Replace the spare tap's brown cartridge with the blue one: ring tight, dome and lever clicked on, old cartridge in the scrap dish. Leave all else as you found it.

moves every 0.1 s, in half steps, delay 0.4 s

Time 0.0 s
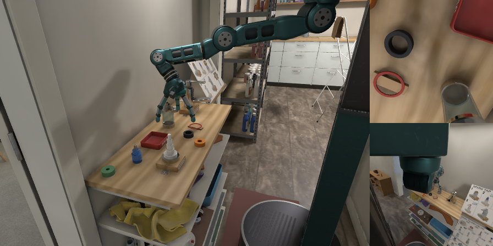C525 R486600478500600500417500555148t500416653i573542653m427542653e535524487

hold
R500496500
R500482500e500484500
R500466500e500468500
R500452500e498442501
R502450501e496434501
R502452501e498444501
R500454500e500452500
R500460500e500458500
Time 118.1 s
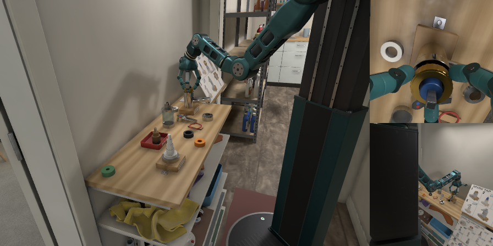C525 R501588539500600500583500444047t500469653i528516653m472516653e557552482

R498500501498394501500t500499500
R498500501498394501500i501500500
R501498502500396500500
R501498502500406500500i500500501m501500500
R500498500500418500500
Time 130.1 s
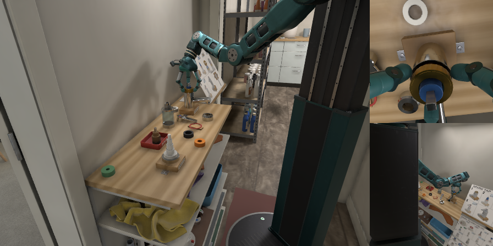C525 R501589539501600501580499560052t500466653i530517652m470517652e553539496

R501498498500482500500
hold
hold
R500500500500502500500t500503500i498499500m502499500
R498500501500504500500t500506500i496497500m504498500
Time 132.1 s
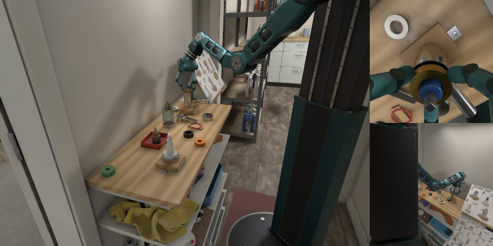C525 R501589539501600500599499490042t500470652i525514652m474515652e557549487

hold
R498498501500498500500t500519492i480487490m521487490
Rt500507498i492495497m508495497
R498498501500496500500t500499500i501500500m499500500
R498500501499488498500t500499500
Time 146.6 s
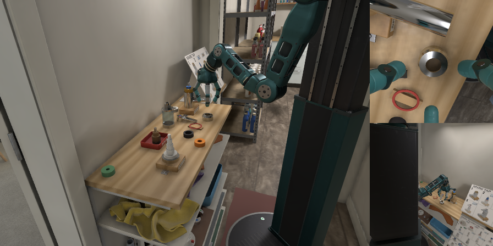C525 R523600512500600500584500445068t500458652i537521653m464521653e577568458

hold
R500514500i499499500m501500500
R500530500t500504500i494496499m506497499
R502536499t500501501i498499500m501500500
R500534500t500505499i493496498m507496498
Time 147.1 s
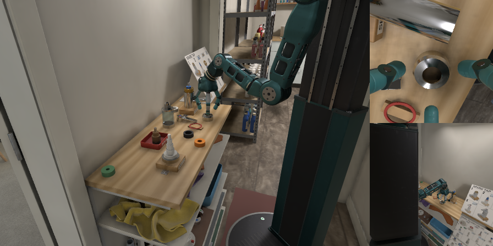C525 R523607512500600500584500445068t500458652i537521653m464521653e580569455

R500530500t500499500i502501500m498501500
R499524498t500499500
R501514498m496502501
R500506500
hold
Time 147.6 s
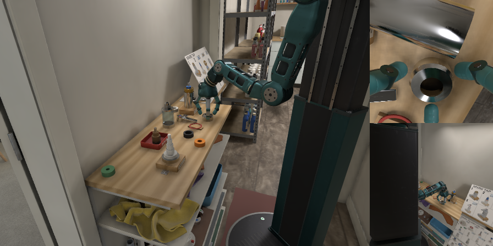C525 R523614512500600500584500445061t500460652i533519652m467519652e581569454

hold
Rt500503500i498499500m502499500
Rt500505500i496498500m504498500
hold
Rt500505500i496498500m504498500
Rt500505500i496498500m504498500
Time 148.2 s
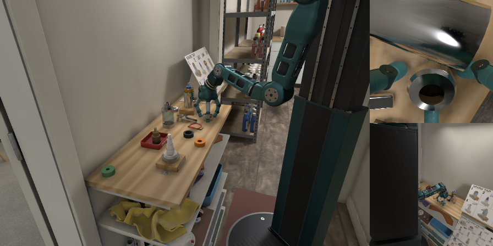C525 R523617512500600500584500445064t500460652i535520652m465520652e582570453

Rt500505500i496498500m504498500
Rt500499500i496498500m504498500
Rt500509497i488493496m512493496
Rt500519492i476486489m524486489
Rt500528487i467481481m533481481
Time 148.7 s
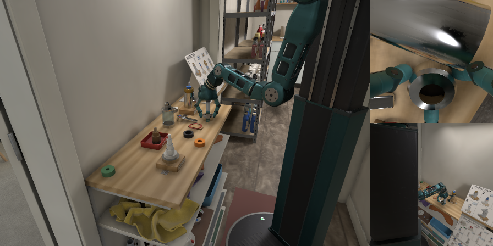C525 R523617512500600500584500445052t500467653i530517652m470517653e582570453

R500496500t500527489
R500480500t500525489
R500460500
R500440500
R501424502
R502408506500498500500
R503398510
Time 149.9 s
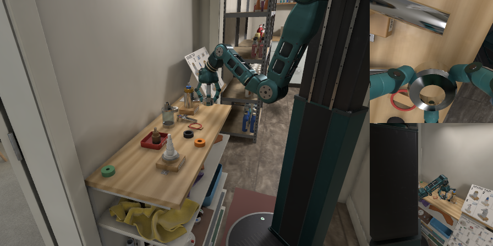C525 R523594513499600501584501446048t500469651i528516652m472516652e577568459

R431474572500492500500
R427494565500492500500
R432506553501492502500
R445516541501494502500
R460520528502496501500
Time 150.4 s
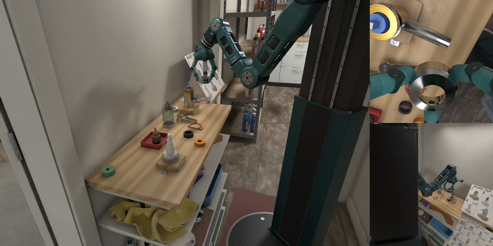C525 R519573523500600500587500451048t500469651i528516652m472516652e564558477

R479516514
hold
R500502500501500502500
hold
hold
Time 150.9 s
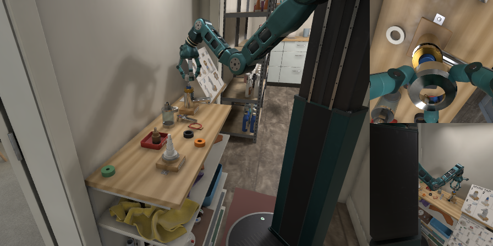C525 R502574538501600500591499458047t500469651i528516652m472516652e555548487

R500514500
R500528500
R500534500
R500532500
R500528500
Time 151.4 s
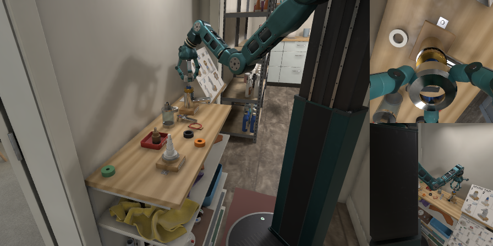C525 R501575539500600500591500458047t500469651i528516652m472516652e555548487

R500522500
R500518500
R500520500
R500520500
R499518498
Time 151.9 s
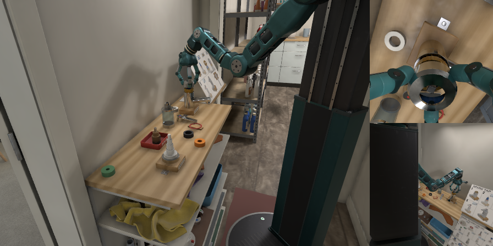C525 R501583539500600500591500458047t500469651i528516652m472516652e556550485

R499518498
R500518500
R500516500
R502522499
R500528500
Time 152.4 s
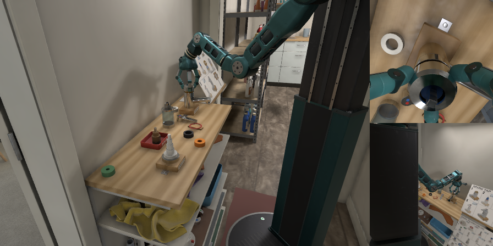C525 R501588539500600500591500458047t500469651i528516652m472516652e557551484

R500534500
R500534500
R500532500
R500520500
R500508500
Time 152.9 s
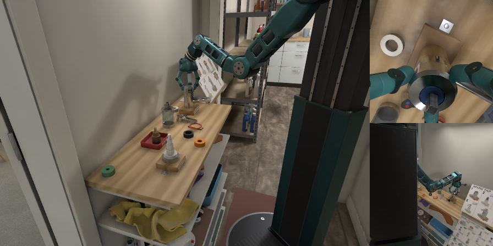C525 R501590539499600501591501458047t500469651i528516651m472516651e557552483

R500500500
R500492500
hold
R500492500
hold
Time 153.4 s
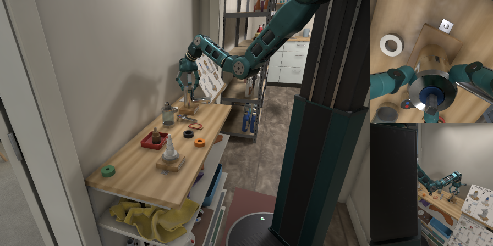C525 R501590539499600501591501458047t500469651i528516651m472516651e557552483

hold
R500496500t500513496i483490494m517490494
R500498500500498500500t500499500i499500500m501500500
Ri501500500m499500500
R500500500500498500500t500499500i501501500m499501500
R500500500500498500500t500499499i501501499m499501499
R502496499t500498500i501501500m499501500
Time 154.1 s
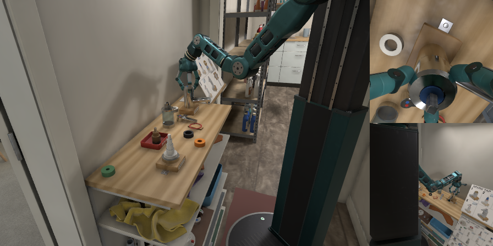C525 R501589539500600500591500458048t500469651i529517652m471517652e557552483

R502480499t500494500i504503500m496502500
R501464498t500494501m496502500
R501446498500498500500t500494501
R504438491501496502500m498501501
R513450459502490508500
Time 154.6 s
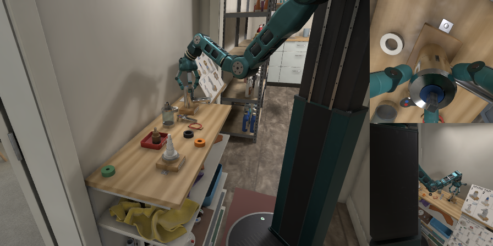C525 R501588539500600500591500459054t500466651i531518652m468518652e557551484

R521478421504486513500
R512514403504482515500
R493540402504482513500
R468562418504484513500
R451574437501486512500
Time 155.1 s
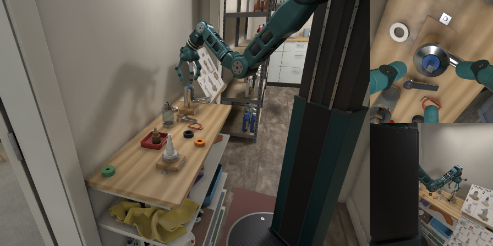C525 R502575534496600502593505464065t500459652i535520652m464521653e557551484

R446584455501488510500
R451586468501490510500
R467582480501492510500
R482570488502494508500
R492542494
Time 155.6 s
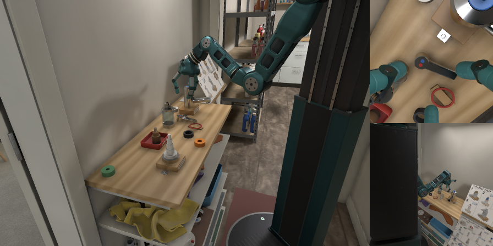C525 R496589512483598504596517478065t500459652i535520652m464521653e566563467

R498516499
hold
hold
R501518502500498500500
R502538501500496500500
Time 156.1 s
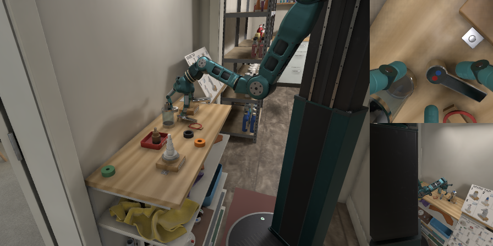C525 R489605509478597504596523484065t500459652i535520652m464521653e569565461

R502542499
R500536500
R500522500
hold
hold
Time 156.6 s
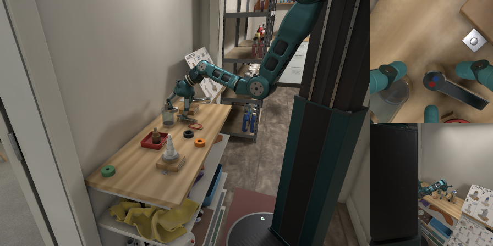C525 R489611509478597504596523485065t500459652i535520652m464521653e569565461

hold
Rt500505501i497498501m505497500
Rt500505501
Rt500505500i496498501m505497500
Rt500506500i496497500m505497500
Rt500506500i495497500m505497500
Rt500506500i495497500m505497500
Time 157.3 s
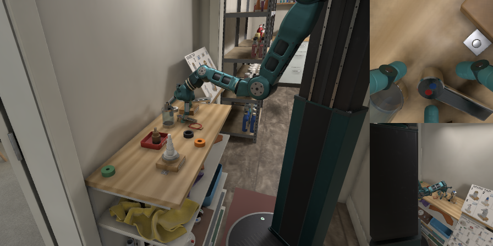C525 R489615509477597504596523486065t500459652i535520652m464521653e569566461

Rt500506500i495497500m505497500
Rt500506500i495497500m505497500
Rt500506500i495497500m505497500
Rt500506500i495497500m505497500
Rt500506500i495497500m505497500
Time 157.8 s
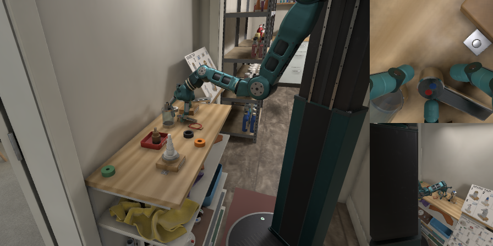C525 R489615509477597504596523486046t500469653i528516653m473516653e569566461

Rt500506500i495497500m505497500
Rt500500499i495497499m501500499
Rt500500499i495497500
Rt500513495i488493494m515492493
Rt500523490i478487487m526485486
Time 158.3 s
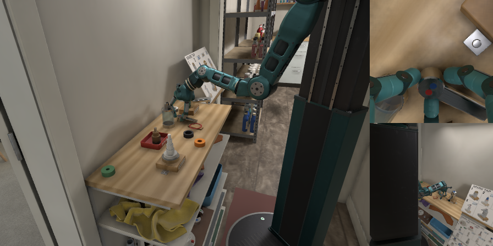C525 R489615509477597504596523486031t500477653i521512653m479512653e569566461

Rt500523489i477487485m527484484
Rm526485485
R500488500
R500468500t500521490
R501446502m526484485
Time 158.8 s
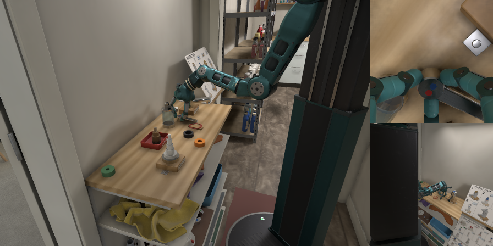C525 R489615509477597504596523486026t500479653i517510653m480512653e569566461

R502426501499500498500
R507410509499502496500t500522489i477487485m527483484
R513400517498506494500t500525487i474485482m530482480
R523398529498508492500t500527485i471484479m533480477
R531402541497508488500t500528484i470483478m534479476
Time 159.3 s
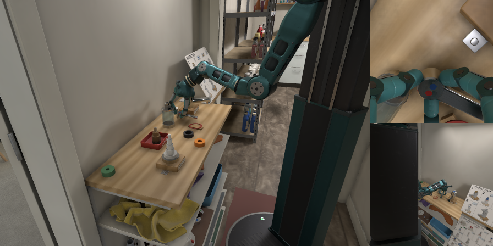C525 R489609509477597504596523486025t500480653i517510652m480511653e569565461

R532410555496510487500m534479476
R535422571498512486500m534479476
R529442581498512484500m533479476
R518464586496512485500m533479476
R509488576496512485500t500523489i476487485m527482483
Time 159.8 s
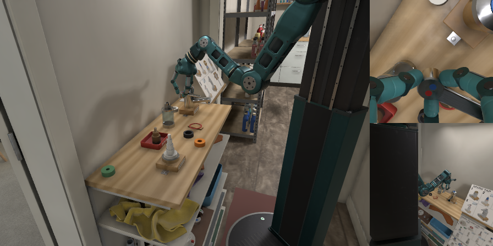C525 R494583514483598504597518481025t500480653i517510652m480511653e563561469

R504512557496512487500t500523488i476486484m528482482
R501518531498508492500t500526486i473485481m531480479
R499510513t500528484i470483478m533479476
Rt500526486i473485481m531480479
Rt500521490i479488487m525483485
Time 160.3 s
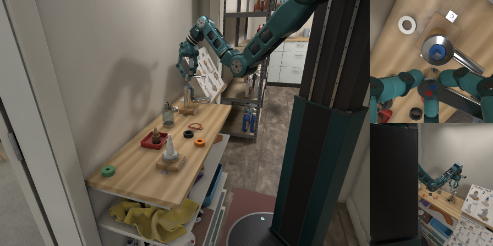C525 R501571535496600501595504469025t500480653i517510652m480511653e556549486

Rm525483485
R500504500500502500500m525483485
R500510500500506500500i478488487m525483485
R500514500500508500500i478488487m525483485
R500516500t499521490i478488487m525483485
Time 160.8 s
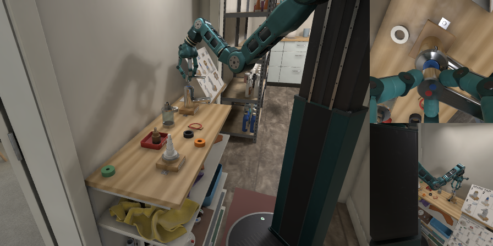C525 R501573539500600500594500466025t500480653i517510652m480511653e555547488

R500516500t499521490i478488487m525483485
R500514500t499521490i478488487m525483485
R500514500t499521490i478488487m525482485
R500514500t499521490i478488487m525482485
R500516500t499521490i478488487m525482485
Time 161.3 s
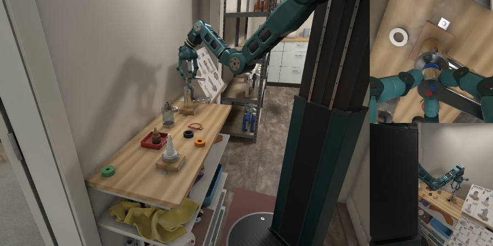C525 R501576539500600500593500462025t500480653i517510652m480511653e555548487

R499518498t499522489i477488486m526481483
R499524498t499524487i474486483m529480480
R500532500t499527485i471484480m531478477
R500534500t499528484i470484479m532478476
Ri470483478m534481477
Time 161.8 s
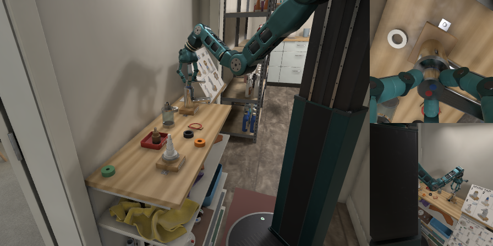C525 R501579539499600500593501462025t500480653i517510652m480511653e556549486

R499526498
R499516498
R499506498
R499496498
R499492498
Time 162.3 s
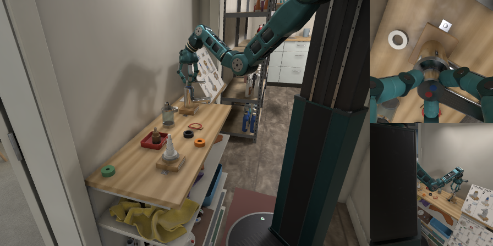C525 R501580539498600501593502462024t500480652i517510651m481511652e556549486

Rt500525486i472484481m531482479
Rt500526486i471483480m533481478
Rt500528485i470483478m534480477
hold
R499496498t500515494i483490491m519489491
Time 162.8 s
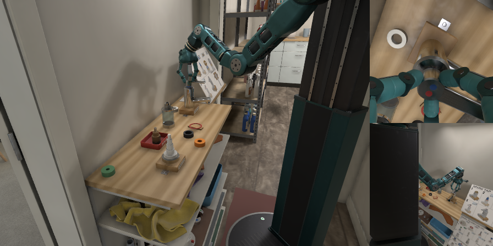C525 R501579539500600500593500462024t500480652i517510651m480511652e556549486

R499498498500498500500t500500499i499500500m501500500
Rt500499500i501500500m499500500
R499500498t500499499i501501499m499501499
R499500498499498498500t500499499i501501499m499501499
Rt500498499i501501499m498501499
R500488500500498500500t500491500i507504500m493504500
R500472500t500486500i514508500m489506500
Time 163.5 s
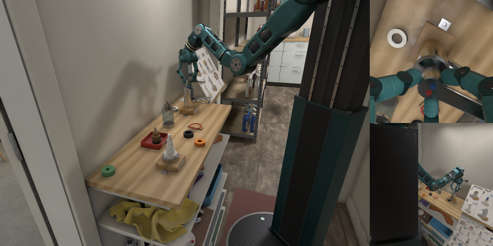C525 R501579539499600500593501463029t500478653i519511653m479512653e556549486

R505456496t500483500i517510500m486508500
R511444488t500482500i517510500m484509500
R521434477t500482500i515509500m484509500
R532424466500502500500m489506500
R540422457
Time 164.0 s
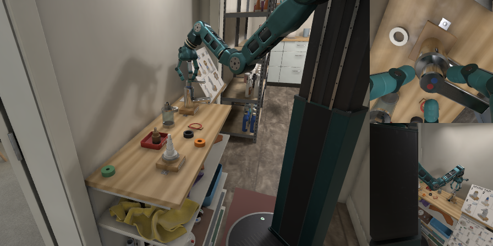C525 R501576539500600500593500464043t500470652i525514652m473515652e555548487

R541430455499502498500t500498500
R532452466499502498500
R514478484
hold
hold
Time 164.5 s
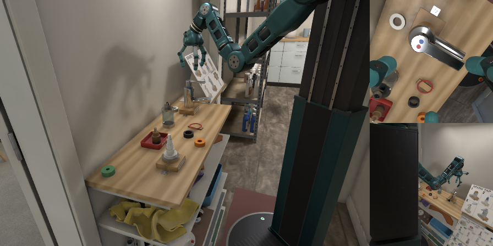C525 R508556531499600501593501463089t500447652i545526652m454526653e554546488

hold
hold
hold
hold
hold
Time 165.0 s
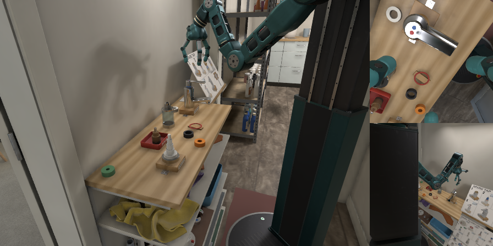C525 R511552528500600501593500463089t500447652i546526652m454526652e554546489

hold
hold
hold
hold
hold
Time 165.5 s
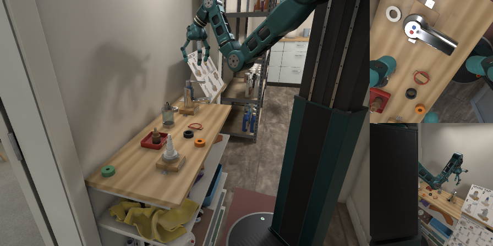C525 R511552528500600500593500463089t500447652i546526652m454526652e554546489

hold
hold
hold
hold
